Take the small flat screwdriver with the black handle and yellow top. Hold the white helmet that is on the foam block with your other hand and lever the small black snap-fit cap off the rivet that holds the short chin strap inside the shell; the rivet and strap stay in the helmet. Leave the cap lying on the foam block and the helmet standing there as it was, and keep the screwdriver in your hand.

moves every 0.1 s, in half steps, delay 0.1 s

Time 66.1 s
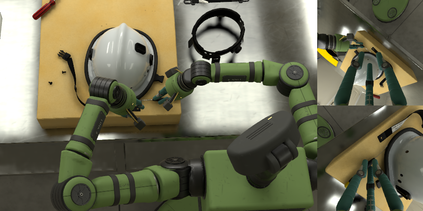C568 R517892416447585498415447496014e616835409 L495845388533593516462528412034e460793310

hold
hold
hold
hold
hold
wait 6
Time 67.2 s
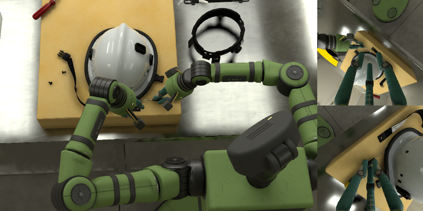C568 R517892416447585498415447496014e616835409 L495845388533593516462529412034e460793310

hold
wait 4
R500498500
R503486500
R507468501
R516444501497506497500e514458506
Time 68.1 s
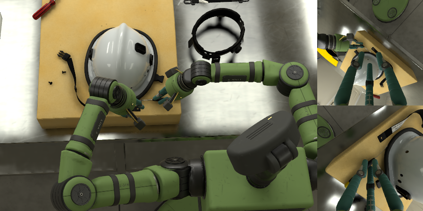C568 R517891416447585498415447496014e616834409 L495845388533593516462528412034e460793310

R523432503493514496500 L501500499500498500500e504494499
R523436503486530491500 L504502501499492496500
R521450504482544487500 L507504507496482490500
R517464506477556483500 L513508513492466480500
R517472506475562483500 L516510518489452475500
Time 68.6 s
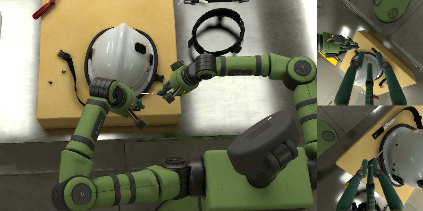C568 R521880417451587500414451515014e618824409 L496845388534592517468528410034e460793310

R514474506473564482500 L518510521484444470500
R517474506473564482500 L520512523482440467500
R517472506473564482500 L521510521480440466500e507488504
R517474506476564482500 L520512523480442463500e506490506
R517478506477566483500 L520510523479444462500
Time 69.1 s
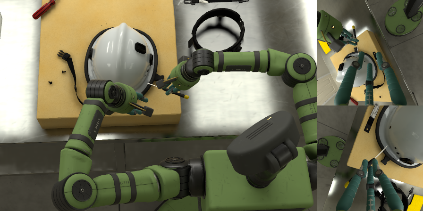C568 R524874418463593503426469559014e614817408 L500847392546586522511519403034e461791311

R516482504480568483500 L520512523476444462500
R517486506484568484500 L520512523473446462500
R517490506487568484500 L521512524472446460500
R518492507490570484500 L521512524472448460500
R517494506490570484500 L520510523470450459500
